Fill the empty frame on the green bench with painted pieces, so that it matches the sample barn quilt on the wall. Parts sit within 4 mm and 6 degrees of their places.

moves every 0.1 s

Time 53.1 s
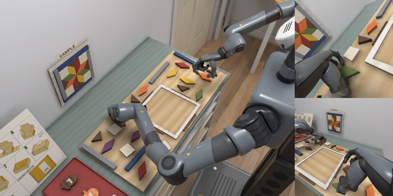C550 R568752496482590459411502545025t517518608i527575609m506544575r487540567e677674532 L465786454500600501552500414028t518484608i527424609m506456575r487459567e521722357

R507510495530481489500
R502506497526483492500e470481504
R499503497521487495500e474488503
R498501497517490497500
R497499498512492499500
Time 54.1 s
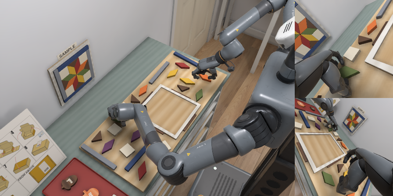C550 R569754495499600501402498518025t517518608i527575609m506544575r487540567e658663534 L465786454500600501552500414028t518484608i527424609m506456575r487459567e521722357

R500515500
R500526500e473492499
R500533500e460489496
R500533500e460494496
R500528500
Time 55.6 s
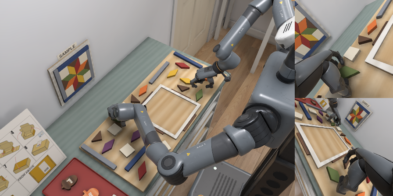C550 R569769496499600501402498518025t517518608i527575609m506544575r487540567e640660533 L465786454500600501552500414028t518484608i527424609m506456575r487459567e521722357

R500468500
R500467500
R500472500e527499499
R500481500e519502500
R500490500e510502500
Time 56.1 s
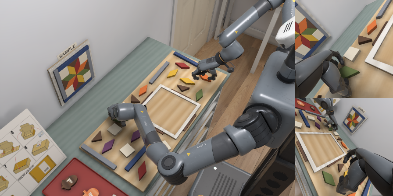C550 R569755495498600501402498518025t517518608i527575609m506544575r487540567e654657531 L465786454500600501552500414028t518484608i527424609m506456575r487459567e521722357

R500496500
hold
hold
hold
hold
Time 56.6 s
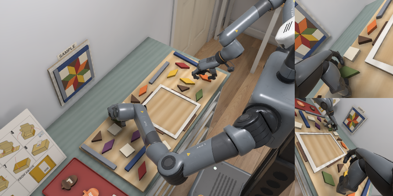C550 R569755495499600501402498518025t517518608i527575609m506544575r487540567e655657532 L465786454500600501552500414028t518484608i527424609m506456575r487459567e521722357

R501500499497502500500
R502500499492505500500
R503500499487508501500
R503499498481511502500
R501496496475515504500
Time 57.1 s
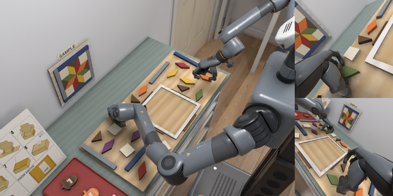C550 R570754494495597478405502531025t517518608i527575609m506544575r487540567e662662533 L465786454500600501552500414028t518484608i527424609m506456575r487459567e521722357

R497491496470518507500
R492487497466520510500
R488482501463522512500e536537497
R484479508461525515500e537546495
R482477515460527517500e534551492
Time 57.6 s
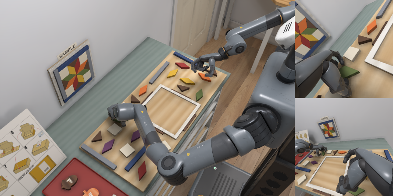C550 R563744494457560433423514563025t517518608i527575609m506544575r487540567e681680532 L465786454500600501551500414028t518484608i527424609m506456575r487459567e521722357

R484480524460528517500e529550488
R486485529462529516500
R489493534464530514500
R493501533466528513500e516554480
R497509530470525510500e511551478
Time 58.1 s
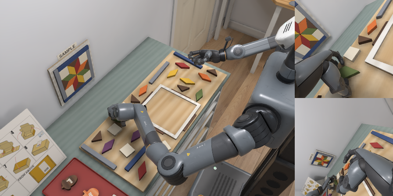C550 R555738510415499448453545576025t517518608i527575609m506544575r487540567e692707524 L465786454500600501552500414028t518484608i527424609m506456575r487459567e521722357

R499515525474522506500e506540481
R500517519478518504500e502530485
R500517512483514502500e500523488
R500513507488510501500
R501507503494505500500
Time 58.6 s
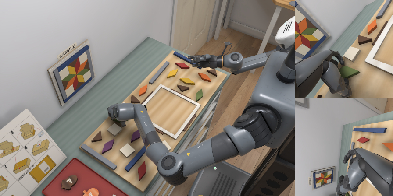C550 R555746519405481475469567568025t517518608i527575609m506544575r487540567e693723516 L465786454500600501552500414028t518484608i527424609m506456575r487459567e521722357

R501503501498502500500
hold
hold
R500499500
R500498500501499500500
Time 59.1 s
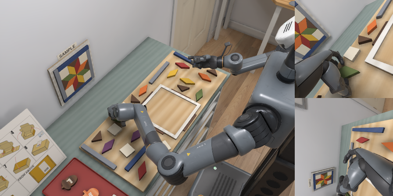C550 R555746519405480476469567568025t517518608i527575609m506544575r487540567e693724516 L465786454500600501552500414028t518484608i527424609m506456575r487459567e521722357

R501495499504497499500
R502491497509494499500
R503486494514490498500
R503484489520486497500e502472512
R504485483525482494500
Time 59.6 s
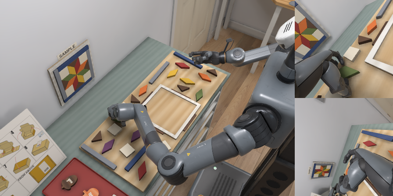C550 R557740515410493457459550576025t517518608i527575609m506544575r487540567e695715519 L465786454500600501552500414028t518484608i527424609m506456575r487459567e521722357

R505489478529478491500
R507495472532474489500
R510503469535472486500e489455515
R512510470537471484500e482450516
R514518473538471482500e476452515
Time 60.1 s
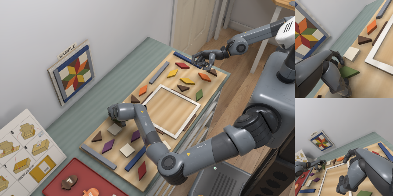C550 R563743499445550433430517570025t517518608i527575609m506544575r487540567e690691527 L465786454500600501552500414028t518484608i527424609m506456575r487459567e521722357

R516521479538471481500e472456513
R515521486539473482500e468459512
R512518491537474485500e463463509
R508513496535477488500
R503509498531480491500
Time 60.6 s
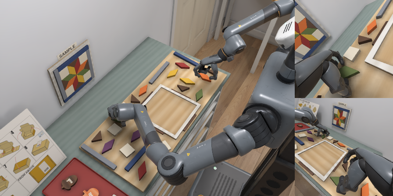C550 R571754495491595470407503537025t517518608i527575609m506544575r487540567e673671533 L465786454500600501552500414028t518484608i527424609m506456575r487459567e521722357

R498504500527483495500e467480503
R496501499521486497500e472488502
R496500498516490498500e478492502
R496499498511493500500
hold
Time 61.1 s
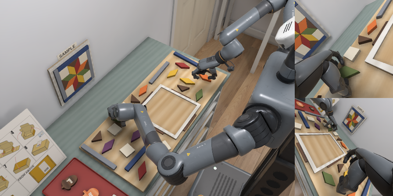C550 R569754495499600501402498518025t517518608i527575609m506544575r487540567e659664534 L465786454500600501552500414028t518484608i527424609m506456575r487459567e521722357

R499499499501499500500
hold
hold
R501507500
R500515500e485494499
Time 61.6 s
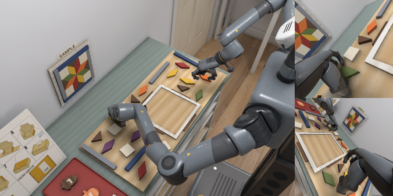C550 R569756495499600501402499518025t517518608i527575609m506544575r487540567e657663534 L465786454500600501552500414028t518484608i527424609m506456575r487459567e521722357

R500525500e471489497
R500532501e462489496
R500534500e461495497
R500529499
R501519500
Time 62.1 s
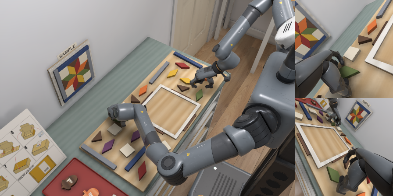C550 R569772495499600501402499518025t517518608i527575609m506544575r487540567e640660533 L465786454500600501552500414028t518484608i527424609m506456575r487459567e521722357

R501510500
R500504500
hold
hold
hold
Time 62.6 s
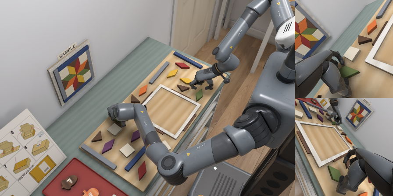C550 R569774495499600501402499518025t517518608i527575609m506544575r487540567e638662533 L465786454500600501552500414028t518484608i527424609m506456575r487459567e521722357

hold
R501493500
R500485500
R500475500501500500500
R501468500
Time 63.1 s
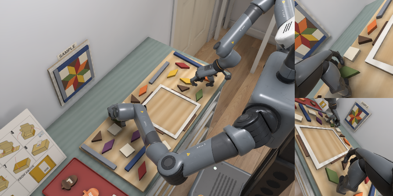C550 R569766496499600502402498518025t517518608i527575609m506544575r487540567e642659532 L465786454500600501552500414028t518484608i527424609m506456575r487459567e521722357

R501467500
R500472500
R499481500
R500490500
R500496500
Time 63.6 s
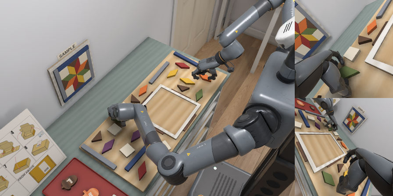C550 R569755495498600501402498518025t517518608i527575609m506544575r487540567e654656531 L465786454500600501552500414028t518484608i527424609m506456575r487459567e521722357

hold
hold
R500500500
R500500500498501500500
R502500499494503500500
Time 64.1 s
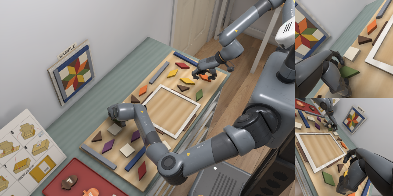C550 R569755495499600499402499519025t517518608i527575609m506544575r487540567e655657531 L465786454500600501552500414028t518484608i527424609m506456575r487459567e521722357

R503500497488505501500
R502498495482508502500
R500495494475511504500e528520504
R495489494470514508500e532525502
R489482496466517512500
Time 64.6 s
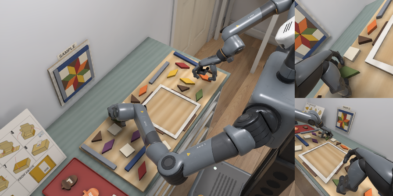C550 R567751491485590460407502538025t517518608i527575609m506544575r487540567e668666533 L465786454500600501552500414028t518484608i527424609m506456575r487459567e521722357

R484476501463520516500 L500500500
R480473512462524519500e537543497
R479472524462527520500e532549493
R480476534463530521500e528554491
R485486544466532519500e523554488
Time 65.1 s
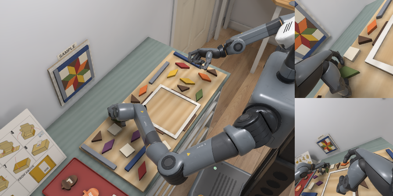C550 R556736502433536435433510574025t517518608i527575609m506544575r487540567e685689530 L465786455500600501552500414028t518484608i527424609m506456575r487459567e521722357

R491496546468532516500e518552486
R497508543471530511500e512547485
R500518538475527507500e508543485
R502523529480522504500e504535487
R503523519484517501500e501527489
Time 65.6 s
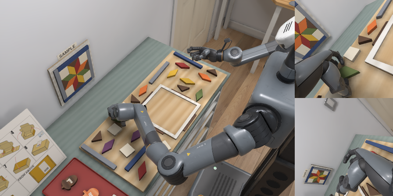C550 R554742522406499467469540586025t517518608i527575609m506544575r487540567e691714523 L465786454500600501552500414028t518484608i527424609m506456575r487459567e521722357

R503518511489512500500
R502510505494507500500
hold
R500500500
hold
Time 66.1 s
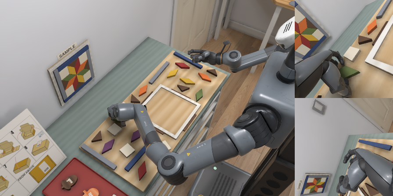C550 R555746525403497475477547585025t517518608i527575609m506544575r487540567e691719521 L465786454500600501552500414028t518484608i527424609m506456575r487459567e521722357

hold
hold
R500497499502498500500
R500492497505495500500
R500486493509492499500
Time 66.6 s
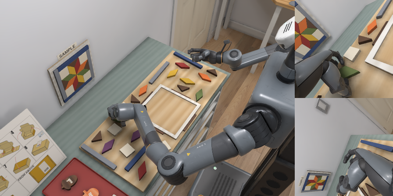C550 R555744524404498472474544586025t517518608i527575609m506544575r487540567e692717521 L465786454500600501552500414028t518484608i527424609m506456575r487459567e521722357

R500481488513488499500e502478507
R501480481518483497500e501472508
R502483474521479495500e500467509
R504488467524475492500e496462510
R506496462527473488500
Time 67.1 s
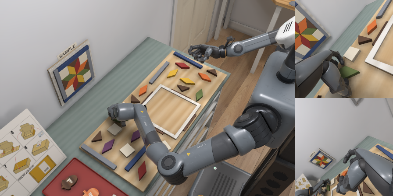C550 R556736510422524442444515582025t517518608i527575609m506544575r487540567e691701526 L465786455500600501552500414028t518484608i527424609m506456575r487459567e521722357

R510506461530472484500
R514515462532471481500e482458510
R517522468533472480500e478462509
R519525478534475480500e473464508
R518524485534477481500e468464508
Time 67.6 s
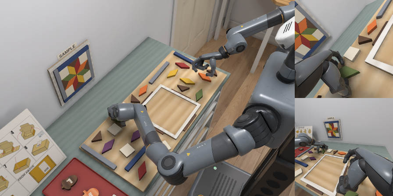C550 R566747494471580447413502549025t517518608i527575609m506544575r487540567e681678531 L465786455500600501552500414028t518484608i527424609m506456575r487459567e521722357

R514521493533479484500
R509516499530482488500e465474505
R504509502528485491500e468480503
R500505502524488494500e472485503
R497501501519491497500e475489501
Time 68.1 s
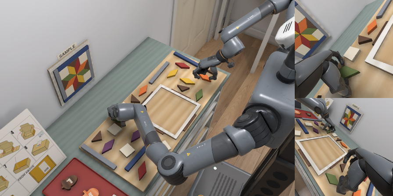C550 R570754495498599490403500523025t517518608i527575609m506544575r487540567e664666534 L465786454500600501552500414028t518484608i527424609m506456575r487459567e521722357

R496500500514493499500
R496499500509495500500
R498499500504498500500
hold
hold
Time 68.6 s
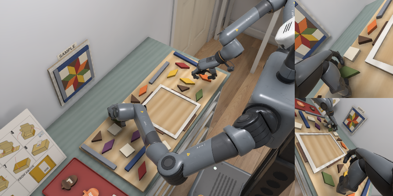C550 R569754495499600501402499518025t517518608i527575609m506544575r487540567e658663534 L465786454500600501552500414028t518484608i527424609m506456575r487459567e521722357

R501507500
R500515500
R500526500e471491498
R500533500e460489496
R500533500e460494496
